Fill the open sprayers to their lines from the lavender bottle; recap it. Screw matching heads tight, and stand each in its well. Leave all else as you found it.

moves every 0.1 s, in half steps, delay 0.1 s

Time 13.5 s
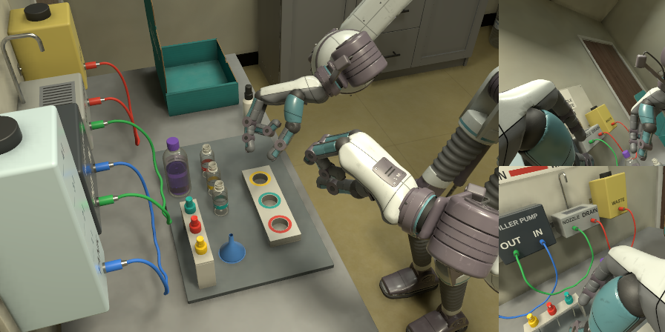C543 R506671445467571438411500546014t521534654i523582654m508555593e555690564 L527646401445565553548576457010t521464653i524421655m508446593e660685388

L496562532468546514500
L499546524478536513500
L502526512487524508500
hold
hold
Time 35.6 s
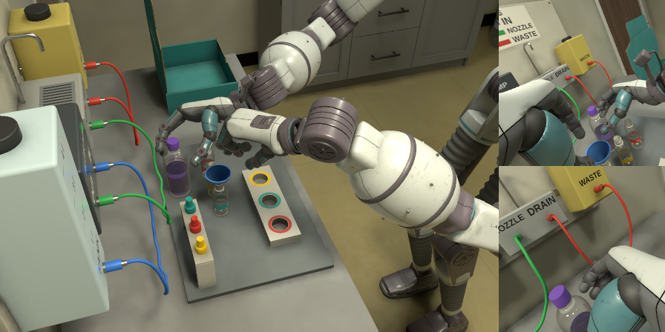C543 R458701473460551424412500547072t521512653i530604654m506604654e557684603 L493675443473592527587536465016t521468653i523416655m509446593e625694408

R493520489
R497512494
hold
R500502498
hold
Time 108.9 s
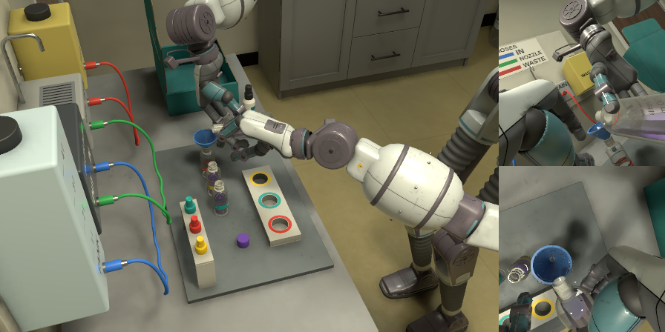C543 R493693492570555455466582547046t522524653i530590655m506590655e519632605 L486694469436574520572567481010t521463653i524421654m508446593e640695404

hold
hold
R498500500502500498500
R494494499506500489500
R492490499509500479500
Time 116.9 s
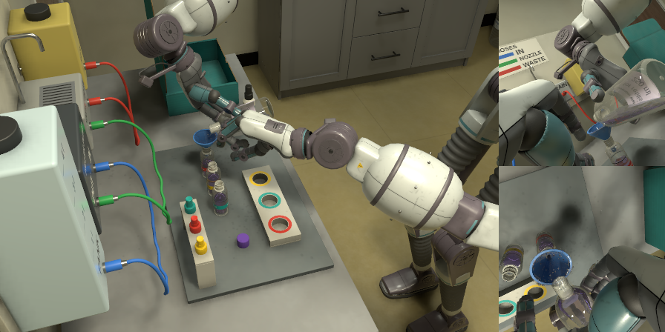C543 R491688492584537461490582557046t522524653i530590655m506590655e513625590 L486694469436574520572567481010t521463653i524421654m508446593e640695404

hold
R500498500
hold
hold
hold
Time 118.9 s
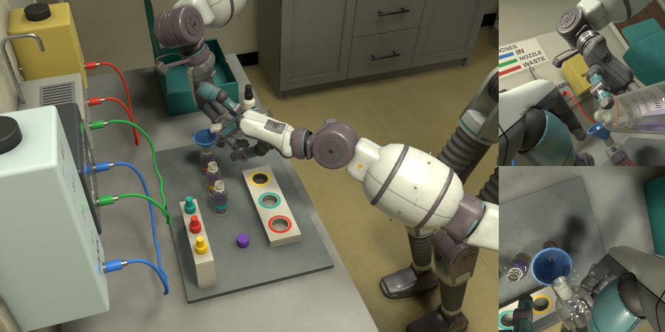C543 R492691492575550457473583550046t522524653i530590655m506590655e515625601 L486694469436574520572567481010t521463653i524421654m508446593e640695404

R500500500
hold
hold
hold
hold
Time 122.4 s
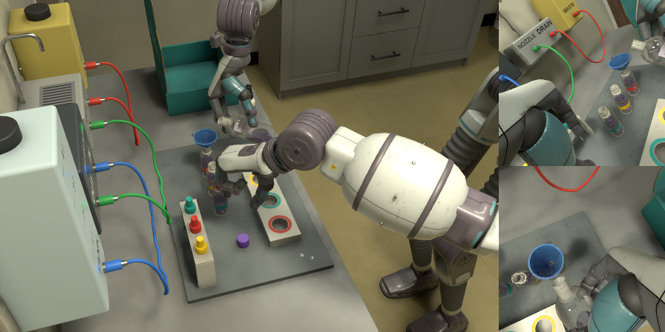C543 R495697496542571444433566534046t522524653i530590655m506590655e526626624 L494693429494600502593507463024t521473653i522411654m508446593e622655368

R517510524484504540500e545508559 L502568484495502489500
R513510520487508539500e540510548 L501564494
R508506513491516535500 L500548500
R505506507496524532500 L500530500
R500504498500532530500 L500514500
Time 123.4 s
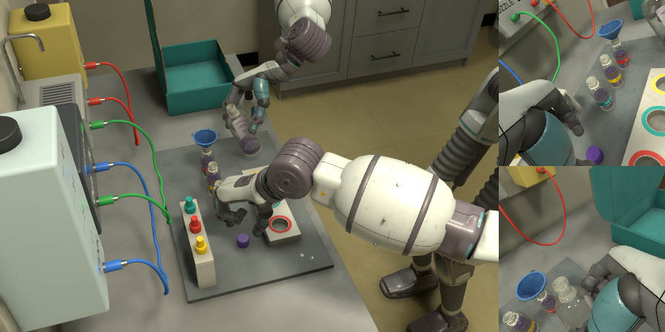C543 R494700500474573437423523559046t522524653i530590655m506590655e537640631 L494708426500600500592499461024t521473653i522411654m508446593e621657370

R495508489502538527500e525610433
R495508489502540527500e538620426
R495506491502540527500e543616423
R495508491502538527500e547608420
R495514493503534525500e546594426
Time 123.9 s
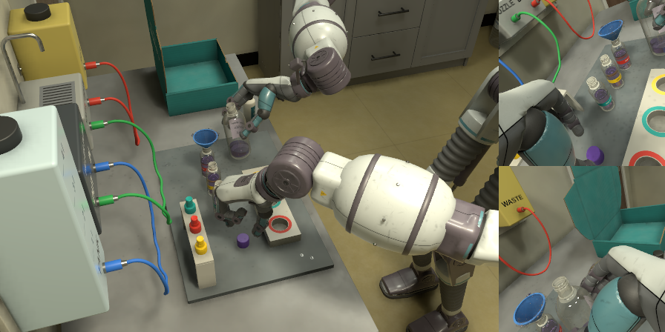C543 R491700499441565452442507581046t522524653i530590655m506590655e543664616 L494708426500600500592500461024t521473653i522411654m508446593e621657370

R495514493501528520500e543576435
R499518496502520512500e536554454
R501518496501512506500e528538470
R498512498501506504500e524524483
R500512500e521520493
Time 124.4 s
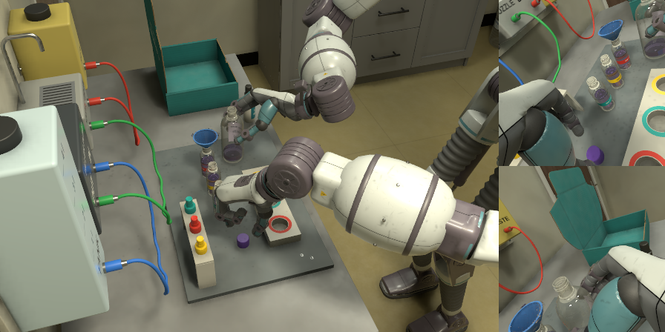C543 R489703498426557465457499590046t522523653i530590655m506590655e553681603 L494708426500600500592500461024t521473653i522411654m508446593e621657370

Re512512498
hold
hold
hold
hold
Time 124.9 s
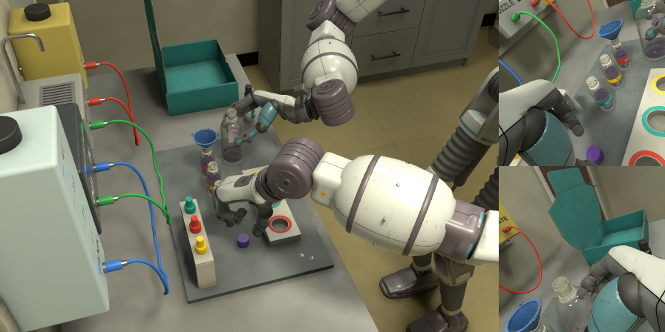C543 R489704498425557466458499591046t522523653i530590655m506590655e555683602 L494708426500600500592500461024t521473653i522411654m508446593e621657370

L500506500
L498514500
L498526500
L498534500
L498540498
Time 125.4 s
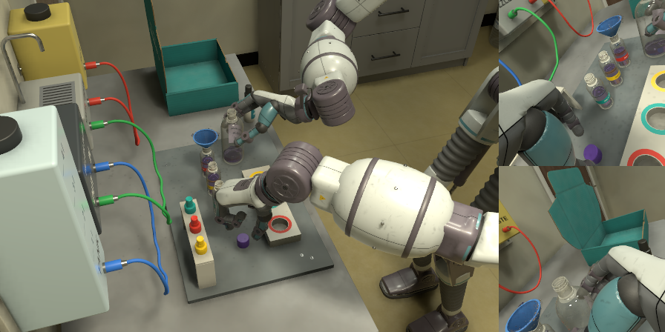C543 R489704498425557466458499591046t522523653i530590655m506590655e555683602 L494712426500600500592500461024t521473653i522411654m508446593e621658370

L498540498
L498530498
L500520498
L500508500
hold
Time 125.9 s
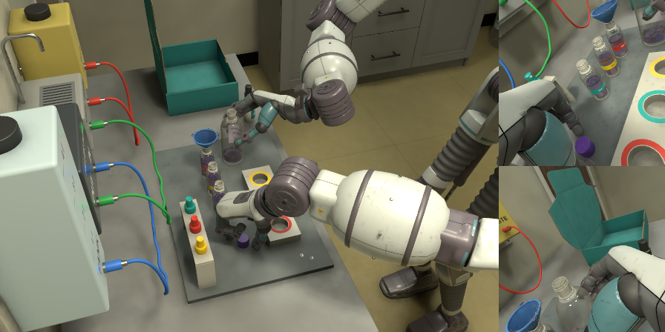C543 R489704498425557466458499591046t522523653i530590655m506590655e555683602 L494719425500600500592500461024t521473653i522411654m508446593e622661372

hold
R500500500 Lt500499500
Lt500495500i500504500
Lt500491500i501507500
Lt500488500i501510500
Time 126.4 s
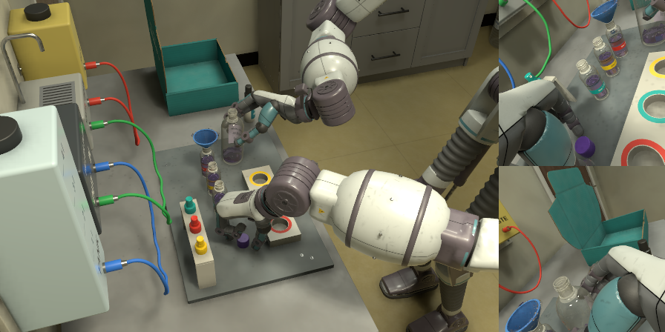C543 R490704498425557466458499591046t522523653i530590655m506590655e555683602 L494719425500600500592500461022t521471653i522412655m508446593e622661372

Lt500489500i501512500
Lt500492500i502513500
Lt501491498i502514497m500500499
Lt502479492i504526491m501500496
Lt504469486i506534485
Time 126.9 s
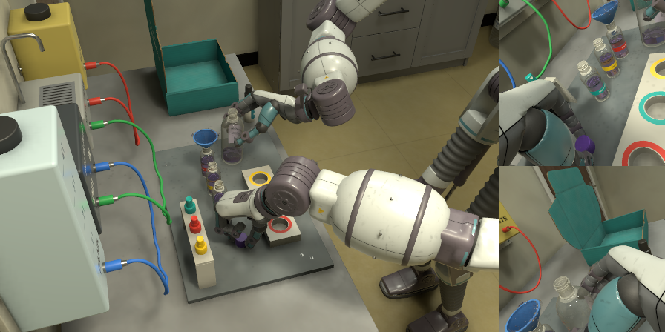C543 R490704498425557466458499591046t522523653i530590655m506590655e555683602 L493719425500600500592500462008t521460653i523419656m508446592e622661372

Lt504468487m500500496
Lt505466487i507535486m500500496
Lm500500496
Lt505466486m500500496
Lm500500496
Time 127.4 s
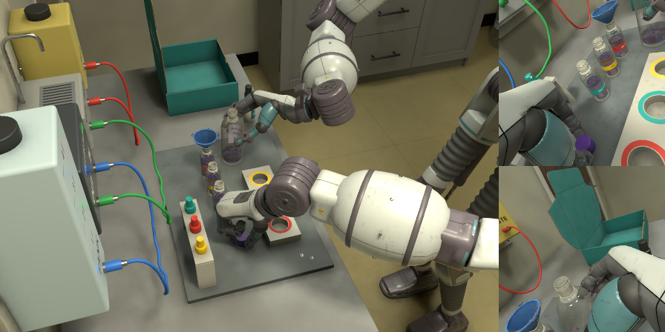C543 R490704498425557466458499591046t522523653i530590655m506590655e555683602 L493719425500600500592500461005t521459652i523420655m509446586e622661372

L500502500
L500492500m500500496
L502478500
L500450500t505470488i506532487m500499497
L500426500500498500500t504477492i504526491m500499497e492470483
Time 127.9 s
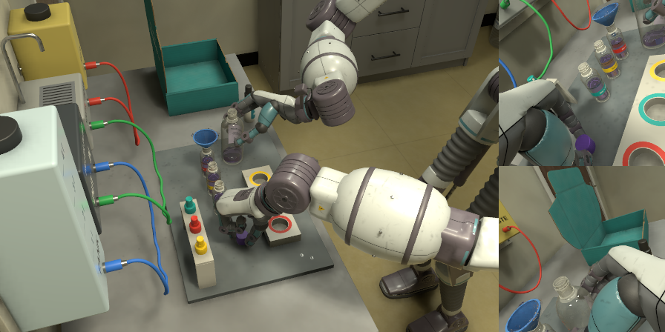C543 R489704498425557466457499591046t522523653i530590655m506590655e555684602 L494716426500600500592500461005t521459652i523420655m509445580e622661372

L500404502500496500500t503483495i503519494m500499497
L501398508500494498500t503485496i503517495m500499498
L497396520500490498500m500499500
L496400530500486500500t503481494i503520494m500500501
L496412546500480500500t503482494i502518494
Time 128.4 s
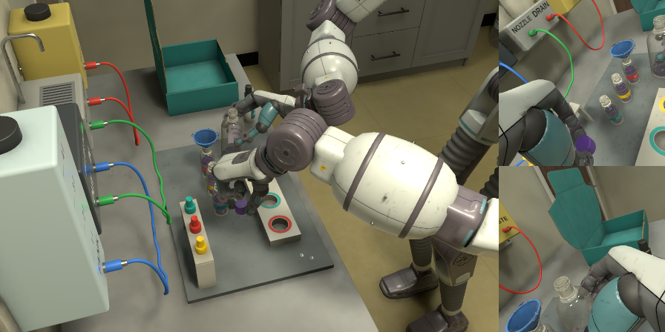C543 R490704498425557466458499591046t522523653i530590655m506590655e555683602 L493692428500600500594500467008t521460653i524420655m509444577e619654368

L496432562500474500500t503478493i503522493
L493458582500472498500t504475491i504525491e443510535
L491476596498472498500t505472490i505528490
L488486605498470500500t505469488i506531488
L489490610500470500500t505466486i506535486
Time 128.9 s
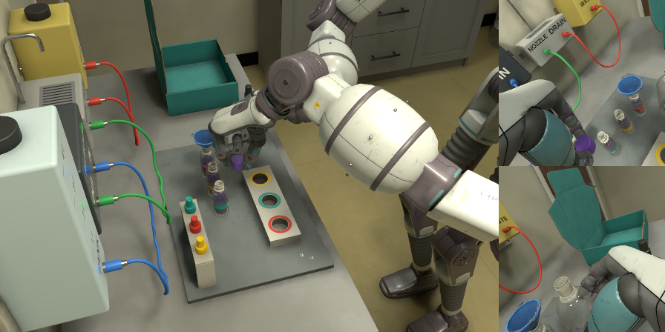C543 R490704498425557466458499591046t522523653i530590655m506590655e555683602 L491679446501600500599499489007t521459653i524420655m509444578e607654374

L491492612500470500500
L491492610498470500500t507467486i500535485e424524585
L489494612498470500500t510467486e423520591
L489494610498472500500e427516595
L492500604498474500500t512467486e435516594
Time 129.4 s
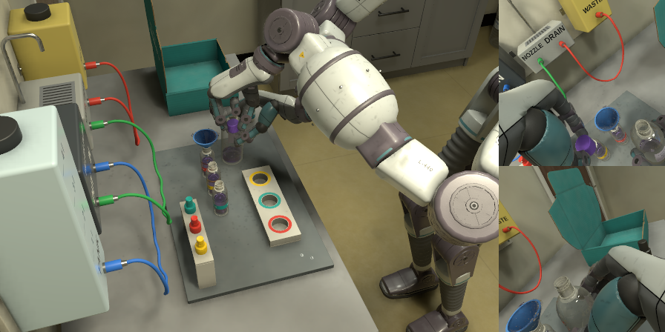C543 R489704498425557466458499591046t522523653i530590655m506590655e555683602 L488677474501600500599499516005t518458652i527421655m509444578e588661395

L492500592498478502500e446512586
L494506574500484500500e461510567
L497510554500492500500t509467487i503534486
L498510532
L500508518t506474490i502527490
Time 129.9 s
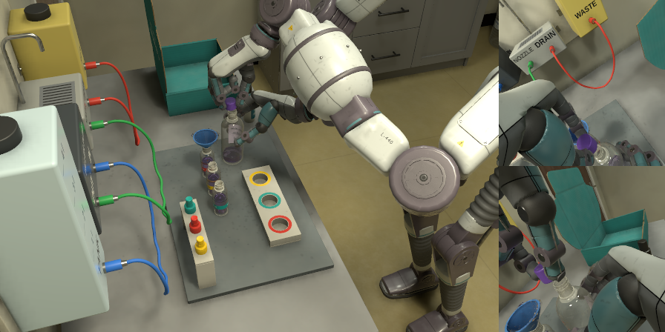C543 R489704498425557466458499591046t522523653i530590655m506590655e555683602 L487678493501600500595500530006t524459653i525421655m509444578e575665414

Lt503480493i502520493m500499498
Lt501485496i501514496m500499499
Li502515496
Lt500485495m500501501
hold
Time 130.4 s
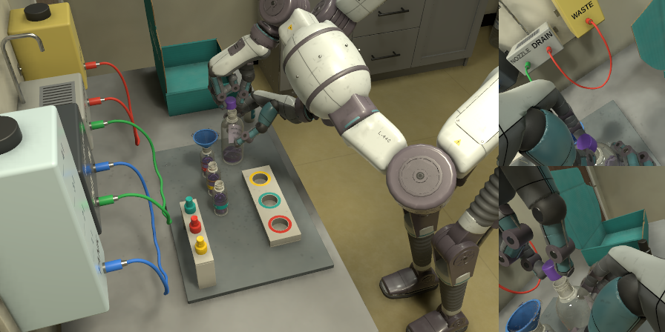C543 R489704498425557466458499591046t522523653i530590655m506590655e555683602 L486679495500600499595500530008t526460653i523420655m509443577e575665416

L500500500500500502500
L502502498497500506500
L506502499497500510500
L510504499494498515500
L512504498493498519500t500485496i503517495m500500501
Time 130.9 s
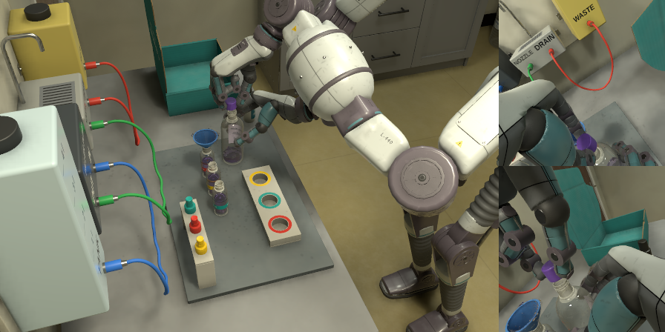C543 R489704498425557466458499591046t522523653i530590655m506590655e555683602 L487679494496600498595505530007t525459653i523420655m509444578e576666415

L514506498491500519500
L510506497494500517500
L506508499
L500508500499500504500
L498506500
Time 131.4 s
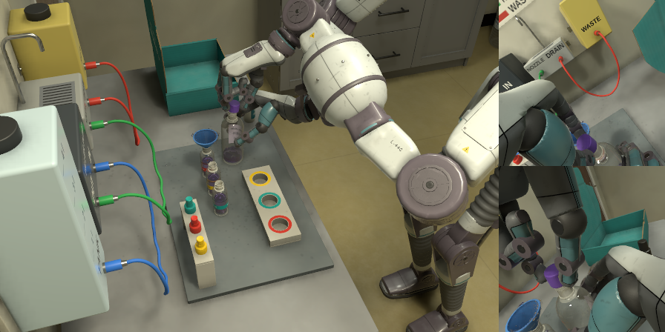C543 R490704498425557466457499591046t522523653i530590655m506590655e555683602 L489681494483598492594519530007t524460653i523420655m509444579e579668412

L496504499
L496504497500500498500t500484495
L494502499501500494500
L496504499502500488500
L496506499504500486500
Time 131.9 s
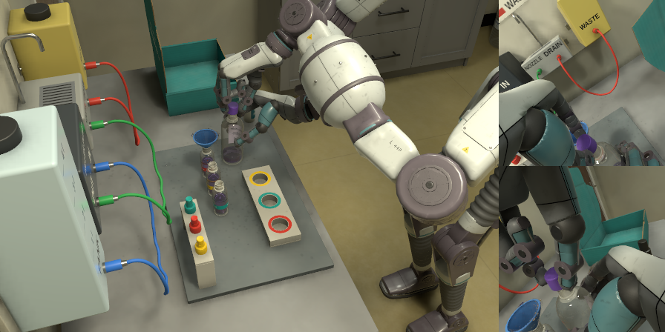C543 R490704498425557466458499591046t522523653i530590655m506590655e555683602 L488682494485599493594516530007t523460653i523420655m509444579e579668412

Rt502533492i500478495 L496510499506500485500e492494503
L496510497504500486500e494494503
L496508497t501483495i502518495e496498501
L500508500501500496500t501484495i502517495
Ri499479495m500489497
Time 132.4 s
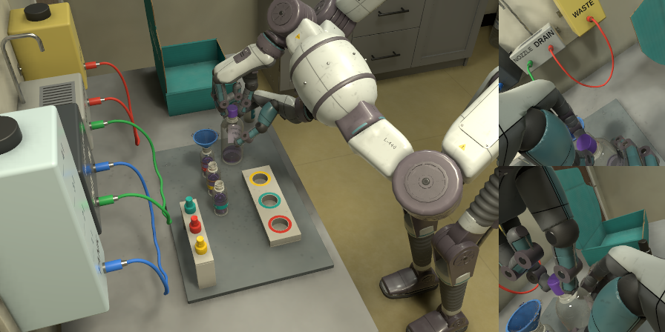C543 R489704498425557466458499591046t521523654i530590655m506589655e555683602 L487684493495600496595506530007t523460653i523420655m509444579e578667414

Lt502483495i503518495
Rt503533492 Li503519494
Lt501485495i502516495
hold
L500502500500504500500t501484495
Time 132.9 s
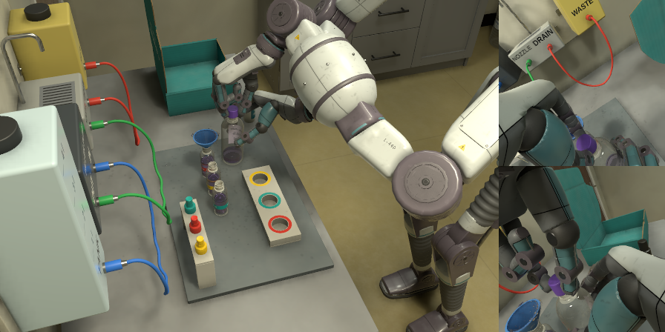C543 R490704498425557466458499591046t521523653i529590655m506589655e555684602 L488684494496600496595505530007t523460653i523421655m509444579e578667414

R500500502500494500500e509500511 L498502500500530498500
R500500502500488500500e515500524 L496504497503556494500t501482495i503518495
R500498502500484500500e518500531 L497504495503572492500t502479493i504522493
R498498502500484500500e518500531 L497504495505576493500t502476491i504525491
R497498504500484500500e520500531 L496504499505576495500t503473490i505528490
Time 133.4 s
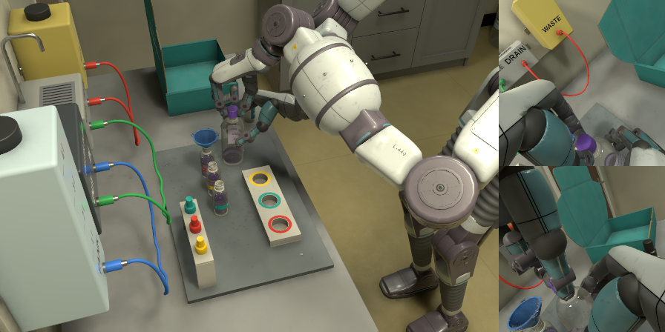C543 R490704498428557460450499587046t521523654i529590655m506589655e558684605 L487684493498600497600502493007t522459653i523420655m509444579e580663406

R497500504500484500500 L494504499505576497500t503469488i506531488
R497500504500484500500e518498531 L496504501502576498500t503466486i506534486
R498500502500484502500 L496504501502576498500t504467486i504535485
R496500501500484502500 L496504501502574498500
R496500501500484500500 L496504501500574498500t510468486
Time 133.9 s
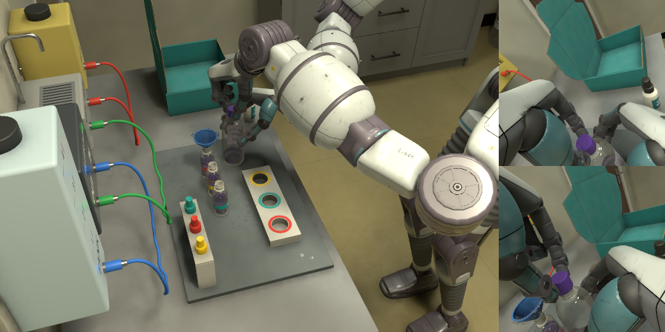C543 R490704498434557450439499579046t522523654i529590655m506589655e562683613 L486684494499600499575500434005t518458652i525421655m509444579e581654395

R495498503500484500500 L495504503500576498500
R497498504500482500500 L497504504500576498500
R495500503500482500500 L497504506500576498500
R495498503500484500500 L497504506500576498500
R495498503500484500500 L497504506500576498500
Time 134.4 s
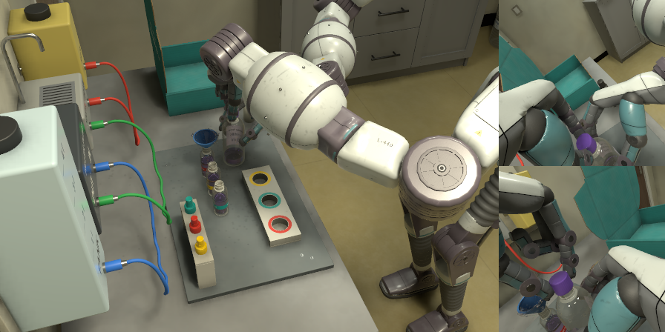C543 R490704498442557441428499570046t522522654i529589655m505589655e562678621 L485684494500600500520500402005t522458652i523421655m509444579e573648398

R495500503500484500500 L497504506500576500500
R495500503500484500500 L499502506500576500500
R495500503500484500500 L501502506498576500500
R495498503500482500500t501533492i501480495m500491498 L501502508498576498500
R495498503500482500500 L501502508498576498500
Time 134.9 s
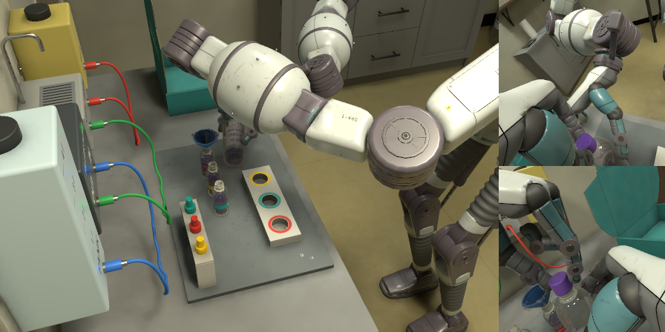C543 R490704498451557434420500560046t522522654i529589655m506588655e562673628 L485684495499600501456500410005t523458652i523421655m509444579e562643411

R495500503500484500500 L501502506498576500500e449448562
R496500501500486500500 L501502506498570500500e451428548
R496500501500490502500 L502502502498546500500
hold
R500500498500498500500t502532492i499481495 L500502500498504500500t503470488i505531488
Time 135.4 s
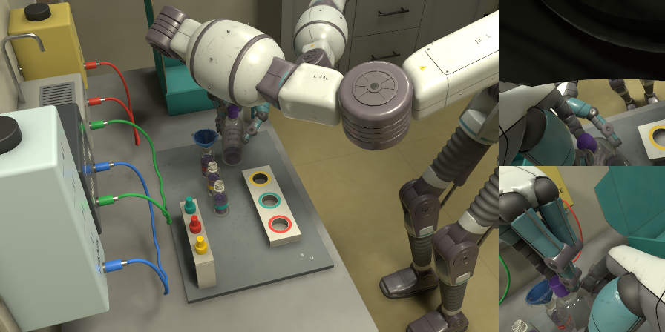C543 R489704499458556429413499550046t521523654i531589655m505589655e561668633 L485684496500600501417500444005t523458652i523421655m509444579e551631424

R500500498 Lt503469487i506532487
Lt503467486i506534486
Rm501490497 Lt502480493i504521493
L500502500500498500500t500497499i500504499
Rt503532492i500480495 L500502498500496500500t501501500i498500500
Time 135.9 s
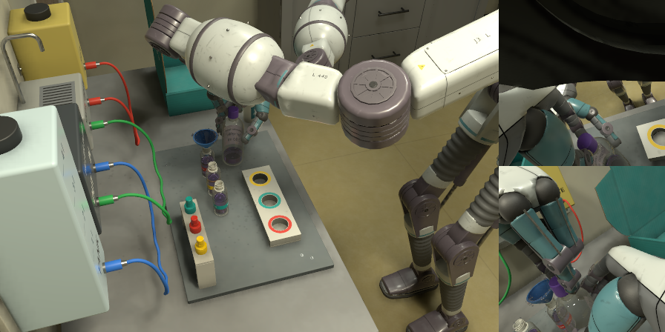C543 R489704498458556428413499550046t521523653i530590655m506589655e561668634 L485684496500600500417500444006t522458652i525420655m509444579e551631425

L500502500500494500500i498500500
R500500500500504500500 L500502500500478500500t501500500i499500500e509502479
R502500498500512500500 L502502500500440500500t501500500i500500499
R503500496500522500500e501530466 L503500494500404500500t500504500i499496499
R505500495500526500500t503533492i499480495 L505502491502386500500t500508500i499495499m500501506
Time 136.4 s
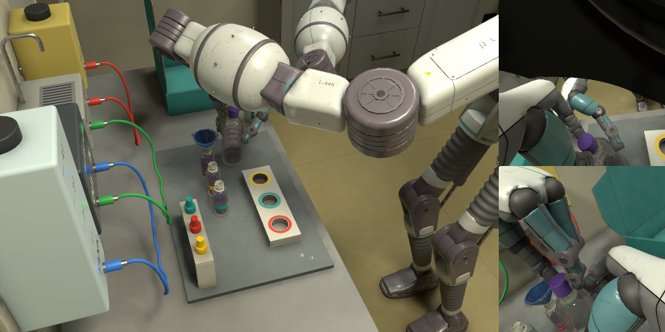C543 R489704499455556430416500554046t520523653i530589655m506589655e561669632 L485685497500600499435499424009t522461653i523419655m509444579e553632420

R503500494500526500500 L505498493504386501500t500509500i499496500m500502509e573532393
R503500496500524500500t504534492m500489497 L505498497504394501500t499506501i500499501m500501510e569522404
R502500498500522500500i499479495 L504496499504402501500t499501501m500500507
R502500498500520500500 L504498501504408503500i500501500m500500503e558526441
R502500498500520500500 L504500501504412503500m500500503e557556467
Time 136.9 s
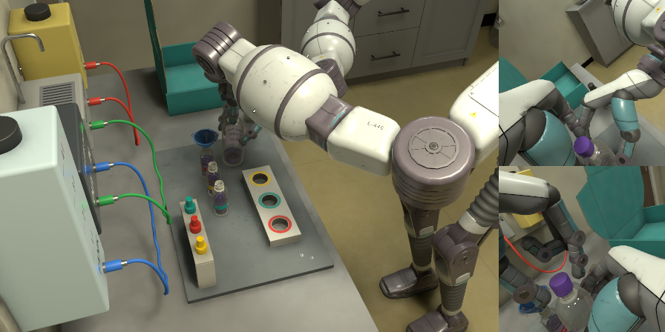C543 R489704498442556441428500570046t521523654i530590655m506589655e562678622 L486685495501600498521498402019t522470653i523414655m509446590e569638397

R503500496500518500500 L502500498504414503500m500500503e551560485
R503500496500518500500 L500500498502412502500
R500498498500520502500 L498494498500412502500
R502502498500520500500 L502500502500410502500
R502502498500520500500e517538452 L502500502500406502500
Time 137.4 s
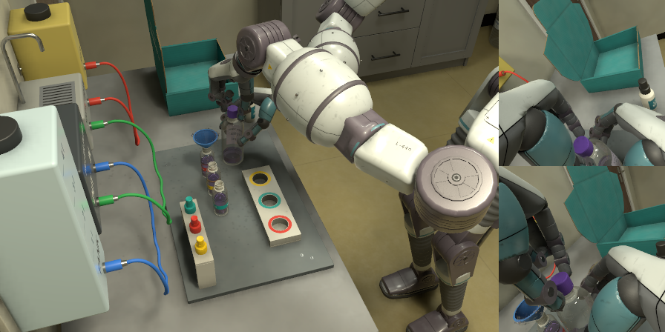C543 R490704498433556451441499581046t521523654i529590655m506589655e563684613 L486685495501600500582499443018t521469654i523415655m509446593e578649393

R503498496500522500500t503532492i500480495m500490497e530546443 L499498504500400502500
R503502494500524500500e543554433 L498498502500392502500
R501498496500524500500e541546435 L498494502498396502500
L500498502498432502500
L500498502496472501500
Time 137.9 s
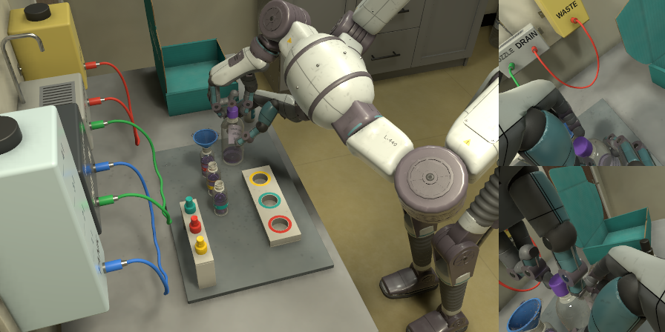C543 R490704498426557465457500590046t521523654i530590655m505589655e571694599 L486685495501600502597499525018t521469654i523415655m509446593e576660407

R500500500 L500500498
hold
hold
Lt500497499i500501500
Lt500493499i501505500
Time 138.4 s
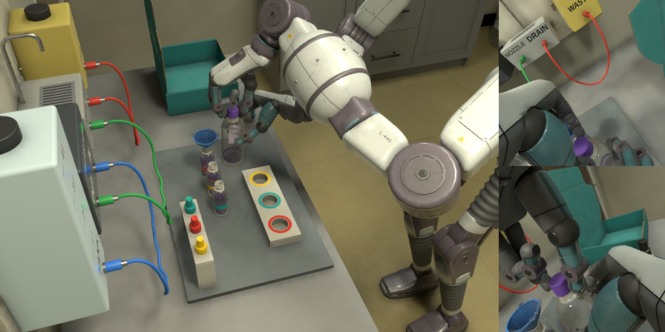C543 R490704498425557465457499590046t521523654i530590655m505589655e572695598 L487685495500600500595500530018t521469654i523415655m509446593e574661410

L500500500500502500500t500490500i501508500
L500500500t500491500i501510500
Lt500499499i500502499
L500500500500502500500t501487495i502514495m500500497
Rt503533492i500479495 Lt503473489i505526489m500501496
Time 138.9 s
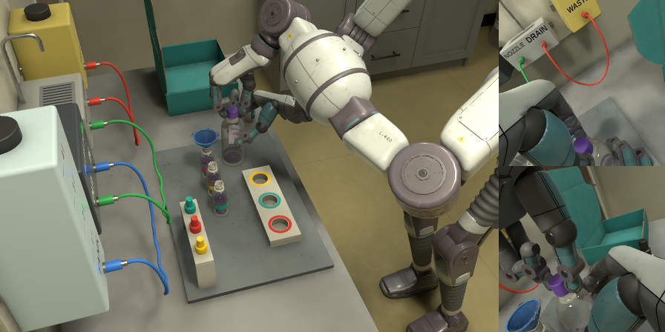C543 R490704498425557465457499590046t521523654i530590655m505589655e572695598 L486685495500600500596500529010t521463653i523420655m509446593e574660410

Lt504467487i506531487
Li505530488m500500496
Re506504499 L500500500500510500500t504468488i502532487m500500496
R500502500502492500500e521506511 L500502502500546500500t508469488m500500496
R497502504500482500500e531506526 L500502498500586500500i506531487m500500496
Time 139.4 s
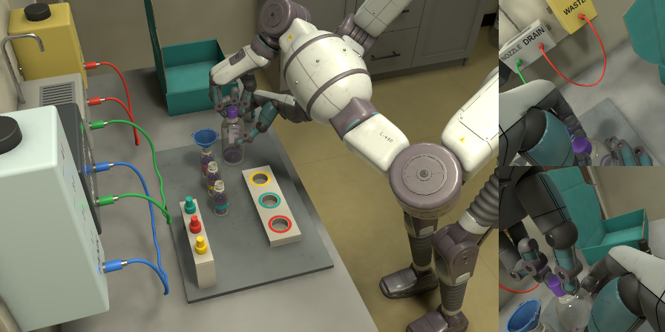C543 R490704498426557465457499590046t522523654i530590655m505589655e572696598 L486685495500600500597500523006t519461652i523422654m509446586e574660409

R497498504500476502500 L503500496500606500500
R499498504500476502500 L502500498502606500500m500500496
R497498504500478502500 L500500500502600498500
R495500503500480500500 L500502502502598498500m500499497e486418454
R497500504500480500500 L500502500504594499500e467386457
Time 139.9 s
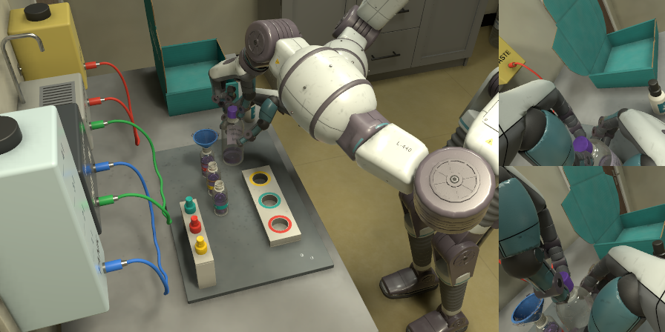C543 R489704498433556451441499580046t522523654i530590655m505589655e576694607 L487685495500600498581499441007t521461652i524422654m509446581e579650394

R497500504500482500500 L498502498504588499500e461388477
R498502502500482500500 L499504496502582498500m500499499
R497500504500482500500 L498502500502582498500
R497500504500480500500 L500502500500586498500
R495500503500480498500 L498502502500592498500
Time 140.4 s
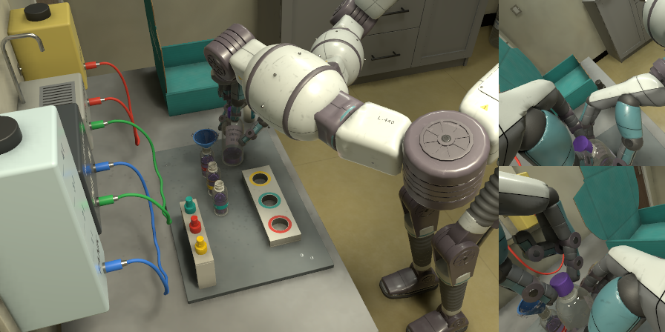C543 R489704498441556441429499570046t522523654i530590655m505589655e575689617 L487685495499600500519500402007t522461652i524422654m509445579e570632391

R495500503500478498500t502532492i499480495m501491498 L498502502500602498500e439490580
R495500503500476500500 L500502502500610498500
R495500503500474500500 L499502504498616498500
R495500505500474500500e484456546 L499500504498616498500e432466614
R495500505500482500500 L499498504496582497500
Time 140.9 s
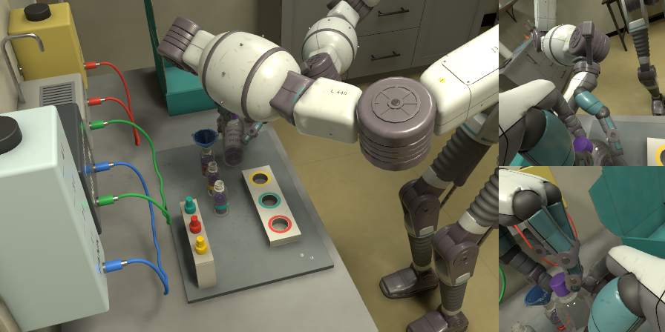C543 R490704498454556431416499555046t522523654i529590655m506589655e573681627 L487685495499600501434500425007t522461652i524422654m509445579e556630411

L500498502496538497500
hold
hold
hold
R498500500 L500500502500498500500t503477492i503523492
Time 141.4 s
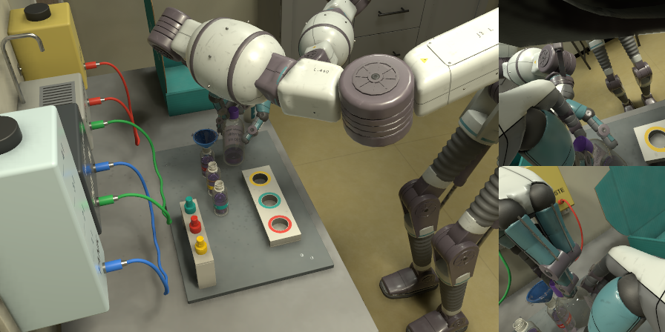C543 R489704498458556429413499550046t522523654i530590655m506589655e571677632 L487685495500600500417500445007t522461652i524422654m509445579e550626421

L500500502500496500500t501493498i501507498
L502500500500496500500t500501500i501500500
R500500498500502500500 L502500498500488498500i500499500
R500500498500510500500 L500500500500452498500t500501500
R502500498500518500500 L500502498500412500500i500499500e545524417
